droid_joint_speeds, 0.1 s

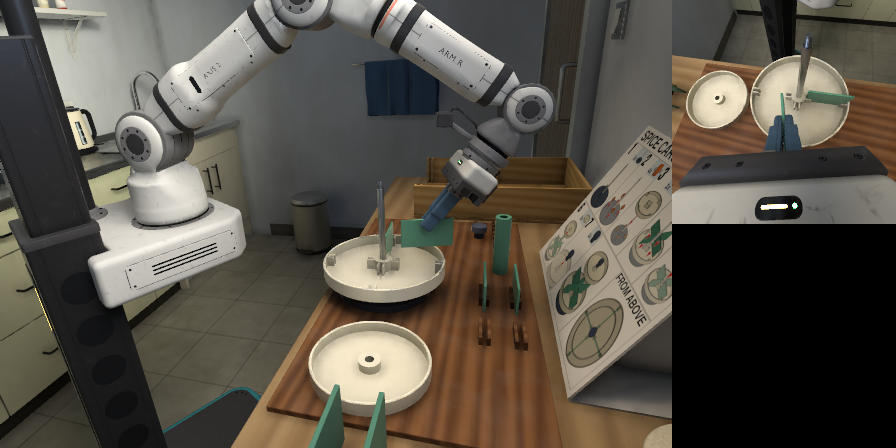R joints 58 53 73 -8 93 -11, 311 -464 154, -45 44 -77, 70 71 0, 3. Torso joints 528. Base. Camera -226 -860 428, 60 71 -38, 74 -67 -8

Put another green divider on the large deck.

[0.05, 0.02, 0.15, 0.27, -0.12, 0.39, 1.00, 0.000, 0.000, 0.000, 0.00]
